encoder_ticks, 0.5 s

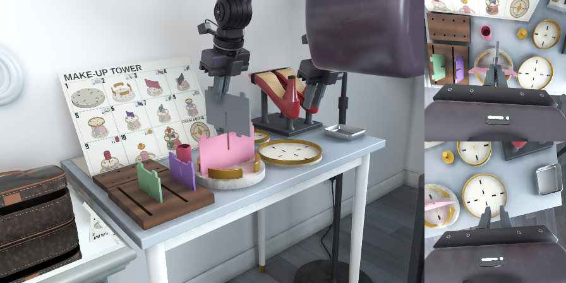R joints 94 46 -107 134 -78 -27 2, 386 -157 152, 34 -3 -94, -9 -100 0, 20. L joints 110 29 -113 120 -71 -10 4, 449 93 197, 32 3 -95, 9 -100 0, 4. Torso joints 735. Base. Camera -330 567 389, 82 -47 -32, -51 -86 -6
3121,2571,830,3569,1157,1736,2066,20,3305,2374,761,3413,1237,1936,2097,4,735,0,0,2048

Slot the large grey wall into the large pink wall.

3121,2571,830,3569,1157,1736,2066,20,3247,2363,727,3388,1276,1874,2084,0,735,0,0,2048
